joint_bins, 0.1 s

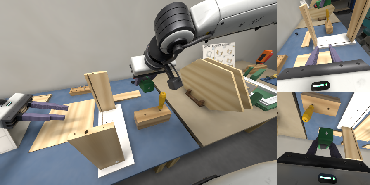R joints 143 38 -120 124 -91 67 81, 481 -148 242, 61 0 -80, -2 100 -2, 42. L joints 81 63 -86 80 -31 73 94, 499 213 141, 0 -88 -47, -100 0 0, 44. Torso joints 290. Base. Camera 152 -26 469, 73 -23 -64, -30 -95 0

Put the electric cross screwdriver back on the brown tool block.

128 118 129 121 137 138 119 63 128 128 128 128 128 128 128 87 128 128 128 128
